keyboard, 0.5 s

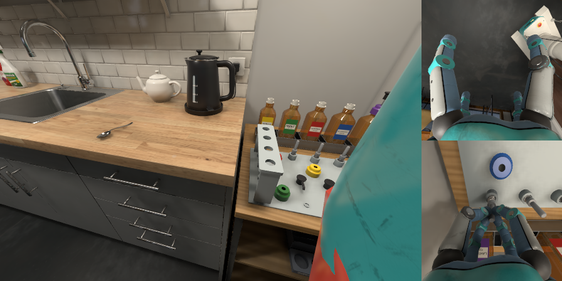R 589 317 430, 0 100 0, -52 0 85, 5, tips 0 -9 123, 9 0 123, 0 9 123, -9 0 123. L -530 124 -26, 0 100 0, 68 0 73, 126, tips 0 73 123, 73 0 123, 0 -73 123, -73 0 123. Base. Head -47 33. Camera 415, 0 54 84, 100 0 0

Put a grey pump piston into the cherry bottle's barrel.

R> a29 r84 w41 x5
